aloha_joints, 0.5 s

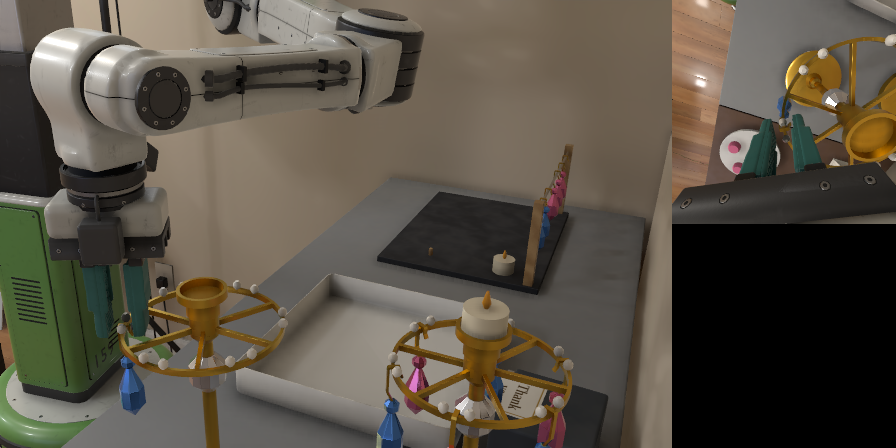R joints 39 83 85 78 -82 -94 -47, 422 -544 1036, 0 0 -100, 93 36 0, 22. Torso joints 484. Base. Camera 759 -1019 1367, -24 89 -39, 96 27 1
[0.684, 1.452, 1.479, 1.355, -1.437, -1.636, -0.826, 0.23, 0.484, 0.000, 0.000, 0.000]

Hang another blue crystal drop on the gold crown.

[0.684, 1.497, 1.468, 1.357, -1.479, -1.656, -0.830, 0.28, 0.484, 0.000, 0.000, 0.000]
